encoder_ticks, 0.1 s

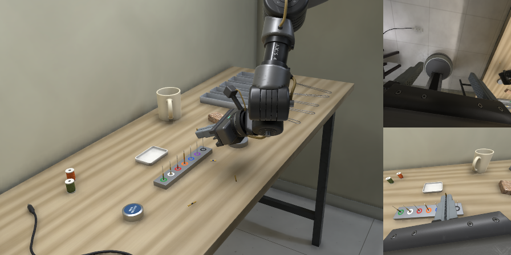R joints 61 36 -117 59 -84 -55 40, 460 -628 82, 6 -91 -42, -98 -13 14, 2. L joints 125 -15 -131 85 -41 37 -166, 510 -53 366, 0 0 -100, 0 -100 0, 110. Torso joints 884. Camera 1218 -20 562, -69 -58 -43, -63 78 -5
2744,2457,715,2721,1096,1417,2503,2,3468,1876,560,3018,1579,2469,164,110,884

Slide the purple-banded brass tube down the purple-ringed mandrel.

2730,2443,718,2686,1099,1398,2583,0,3467,1875,560,3019,1579,2468,165,110,885
